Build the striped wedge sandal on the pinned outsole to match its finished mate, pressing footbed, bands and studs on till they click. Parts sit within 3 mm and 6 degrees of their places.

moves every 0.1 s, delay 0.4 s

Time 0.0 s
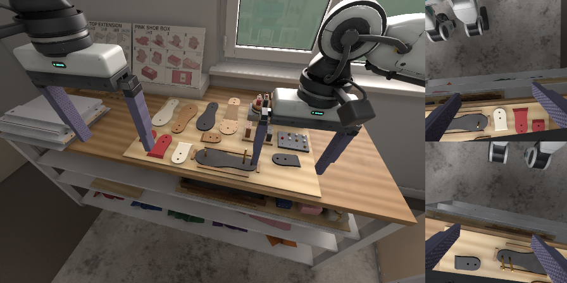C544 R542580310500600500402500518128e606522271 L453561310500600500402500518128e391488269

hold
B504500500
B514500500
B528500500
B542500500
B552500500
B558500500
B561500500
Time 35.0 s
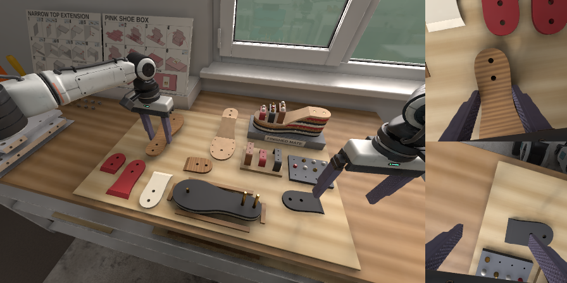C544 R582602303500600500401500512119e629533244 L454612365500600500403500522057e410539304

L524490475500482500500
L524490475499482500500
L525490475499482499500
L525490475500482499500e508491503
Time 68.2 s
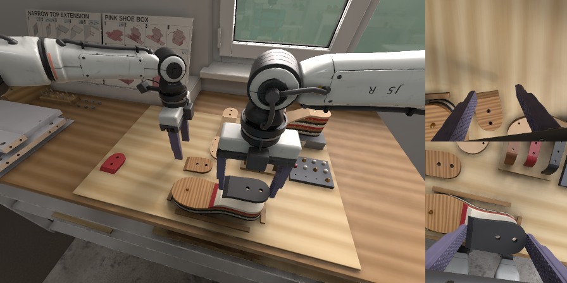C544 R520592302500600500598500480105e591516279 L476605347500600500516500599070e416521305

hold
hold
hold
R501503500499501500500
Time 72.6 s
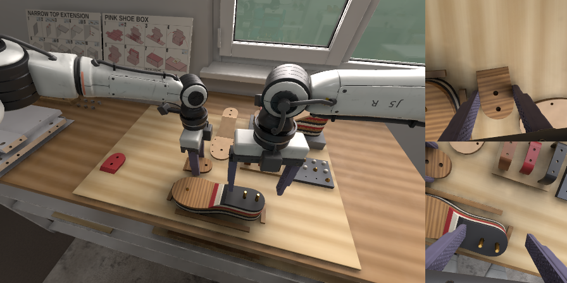C544 R527598306500600500600500491108e596521278 L489616339500600500516500599058e424525308

R526501513500482499500 L506480493
R526501513500482500497 L513475484
R526501513501483500500 L522473475500502501500
R526501513501483500496 L528474469e516482499
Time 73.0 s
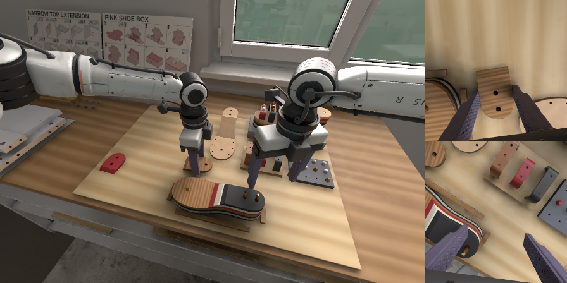C545 R540598313499600499598501522097e603523274 L489614339500600500516500599058e424525308

R526501513500483500500 L530476466499502500500e519482499
R526501513500482500497 L530477466499503500500e519483498
R526502513500482500500 L530479465499503500500
R526502513500482499496 L531480465
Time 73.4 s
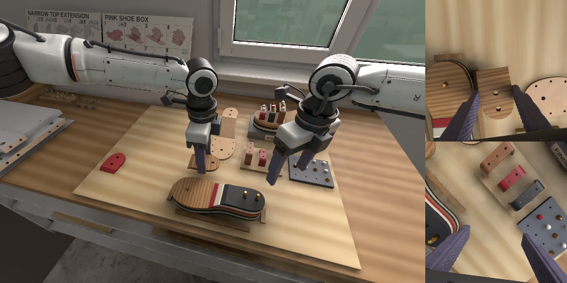C544 R551599318500600500588500547090e608525270 L496604331500600501518499598058e426520307

R526501513501482499500 L532483464500502500500
R526501513501482500497 L530488466500503500500
R527502513500482500500 L522499474e521495497
R527502513500482500496 L514508485499501499500
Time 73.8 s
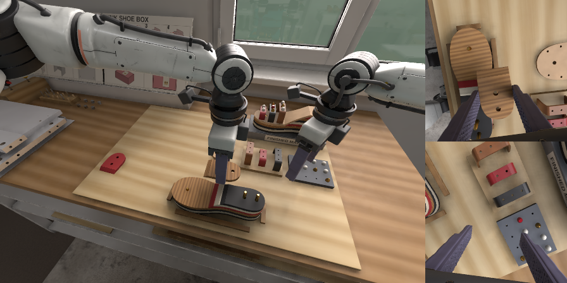C544 R563599324500600499573501569083e612526268 L509594316499600500521500598058e435512307

R526502513500482500500 L506508493
R526502513500482499500
R523503512501484499500
R519503510501487500500e500499500
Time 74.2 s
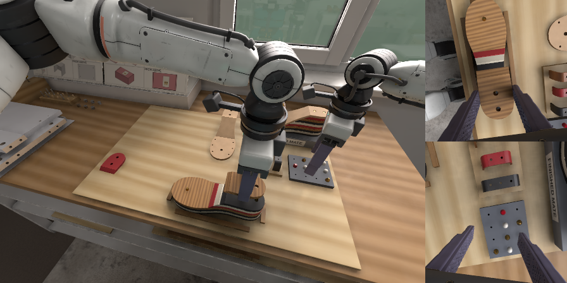C544 R573600329500600500554500584080e613528266 L520590304499600501524499597058e446508306

R511502506500492500500
R504500502500497499497
R500500500500500500497
R500500500500501500497
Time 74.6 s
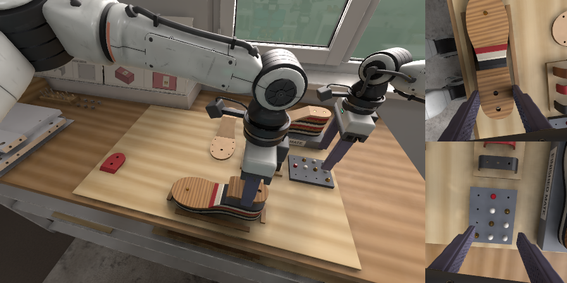C544 R585601335500600500529500596076e614529266 L521592302500600500524500597058e448509306

hold
hold
hold
L501502500
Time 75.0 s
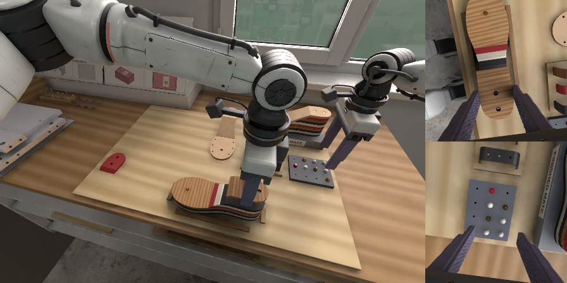C544 R587601336500600500524500597076e614529266 L521592302500600500524500597058e448509306

L501505500
L500508500
L500509500
L500511500
L500513500
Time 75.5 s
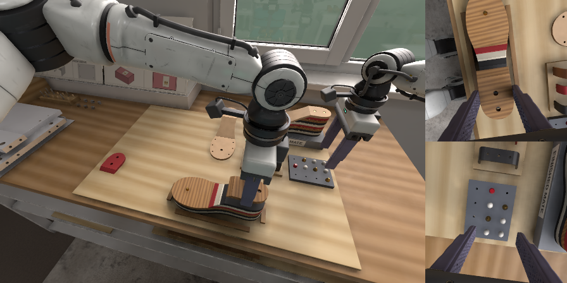C544 R587602336500600500525500597073e613529266 L521592302500600500524500597058e448509306

L500512500
L500510500
L500506500
hold
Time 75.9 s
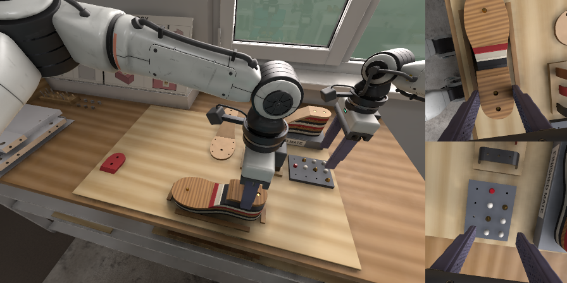C544 R587601336500600500525500597073e613529266 L521596302500600500524500597058e449512306

hold
hold
hold
L500500500500500500510
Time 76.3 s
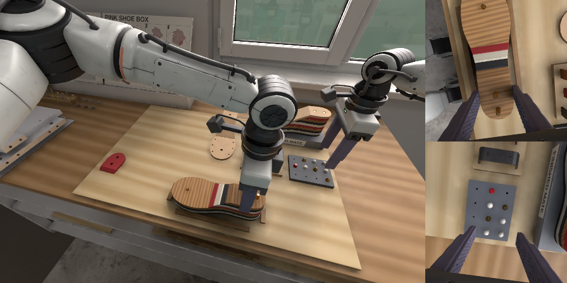C544 R587601336500600500525500597073e613529266 L522601302500600500524500597058e449514307

L500500500500500500509
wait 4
L500497500
L500492500
L493488503500497500500
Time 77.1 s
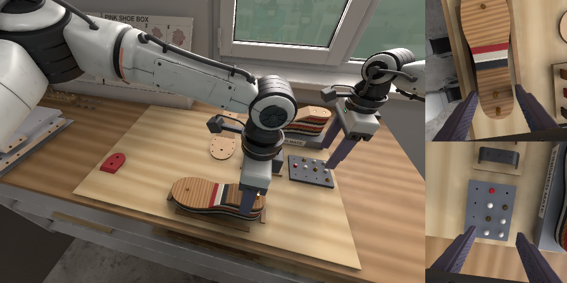C544 R587601336500600500525500597073e613529266 L522601302500600500524500597067e449514307

L480488507500492500500e479489498
L468491511500487500500e468489498
L461496514500484500500e462494498
L458500515500482500500e460497496
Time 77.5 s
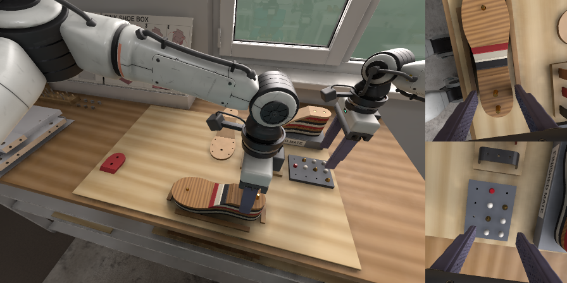C544 R587601336500600500525500597073e613529266 L522599302500600500524500597067e449513307

R500500500 L458501515500482500500e460499494
L458502515500482501500e462501493
L458503515499482501500e463502491
L458504516499482500500e464502489
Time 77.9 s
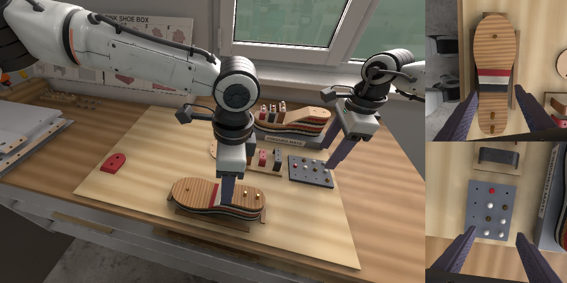C544 R587602336500600500525500597073e614529266 L507596307501600500504500600067e436510306

L458504516500482500500
L458504515500482501503
L458504515500482501500
L458504516500482501500
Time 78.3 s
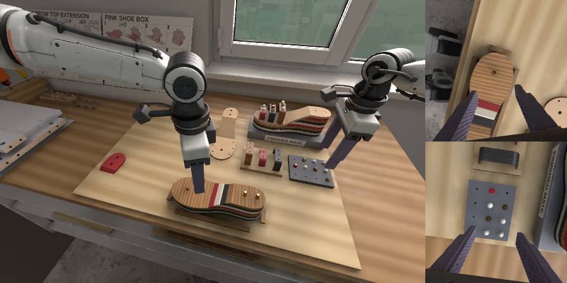C544 R587601336500600500525500597073e614529266 L489596314501600500476500597067e419510303

L458504516500483501500e472505483
L458504515500483501500e474506483
L459504515500482501500e477507484
L458505515500482501500e478507483
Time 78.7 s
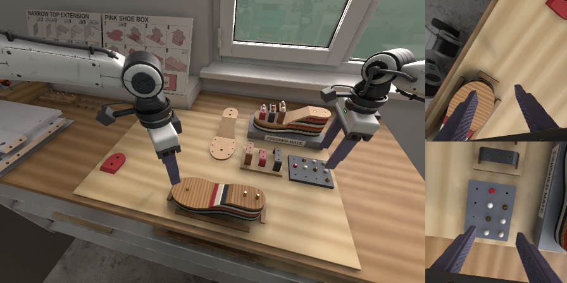C544 R587602336500600500525500597073e613529266 L473598320501600500454501589067e403512297

L458505516501482500500e480507483
L458504515501482500500
L458505515500482501500
L458506515500482501500e486515488
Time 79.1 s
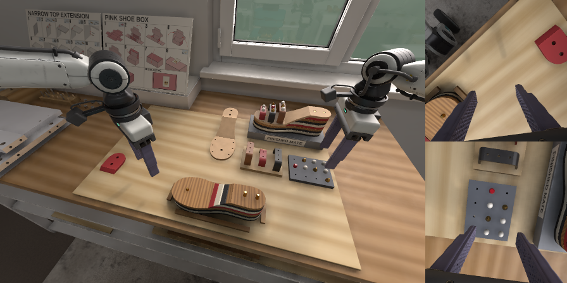C544 R587601336500600500525500597073e614529266 L452600327500600500429501571070e391515289

L458506516500482501500e487515488
L463505514500484500500
L471504511500488500500
L482503507500493501500
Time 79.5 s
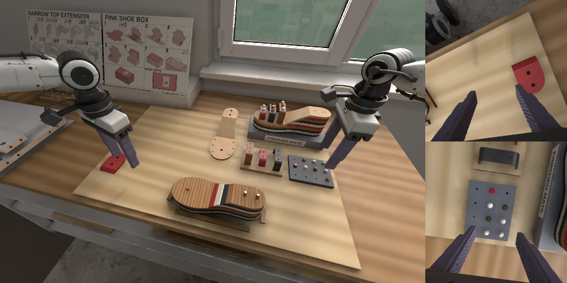C544 R587602336500600500525500597073e614529266 L434602334500600500413500549070e383519282

L492502503500497501500
hold
hold
hold
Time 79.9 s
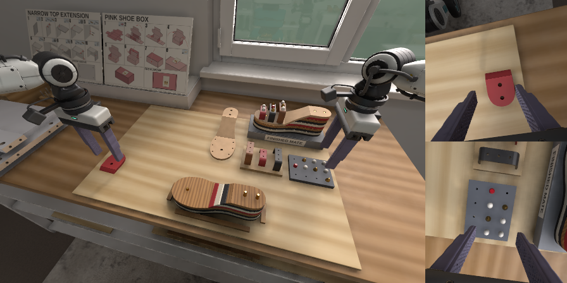C544 R587601336500600500525500597073e614529266 L419604339501600500404501529070e378524277

hold
L501506500
L500514500
L500519500
L500519500
